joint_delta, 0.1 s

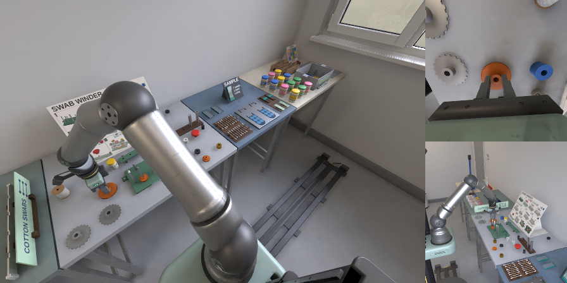R joints -7 42 25 97 -23 46 -47, 539 228 27, 0 0 -100, 100 -1 0, 24. Torso joints 444. Base. Camera -6 99 675, 53 -43 -73, -64 -77 0

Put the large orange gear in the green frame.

R513478508506509516489490
